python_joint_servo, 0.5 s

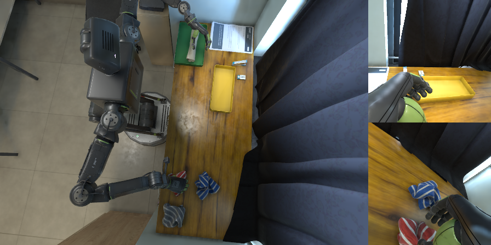R joints 83 108 -97 124 -120 47 -138, 346 -473 858, 0 0 -100, 97 -23 0, 39, tips 15 20 124, 21 74 125, 4 74 125, -13 74 121, -28 76 110. L joints 43 97 -58 116 138 -27 3, 411 295 944, 1 -76 -65, -100 -1 -1, 59, tips 15 -10 125, 21 -84 126, 4 -84 125, -13 -84 122, -28 -86 109. Torso joints 355. Base. Camera 367 -360 1922, -2 20 -98, 100 8 0
right.servo_j([1.455, 1.878, -1.700, 2.161, -2.096, 0.824, -2.417])
right.gripper.move(0.039)
right.move_thumb(0.015, 0.020, 0.124)
right.move_index(0.021, 0.074, 0.125)
right.move_middle(0.004, 0.074, 0.125)
right.move_ring(-0.013, 0.074, 0.121)
right.move_little(-0.028, 0.076, 0.110)
left.servo_j([0.753, 1.687, -1.007, 2.026, 2.409, -0.465, 0.056])
left.gripper.move(0.059)
left.move_thumb(0.015, -0.010, 0.125)
left.move_index(0.021, -0.084, 0.126)
left.move_middle(0.004, -0.084, 0.125)
left.move_ring(-0.013, -0.084, 0.122)
left.move_little(-0.028, -0.086, 0.109)
torso.move(0.355)
base.move(0.000, 0.000, 0.000)

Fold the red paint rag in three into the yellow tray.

right.servo_j([1.438, 1.904, -1.712, 2.154, -2.084, 0.789, -2.456])
right.move_thumb(0.014, 0.020, 0.124)
left.gripper.move(0.060)
left.move_index(0.021, -0.084, 0.125)
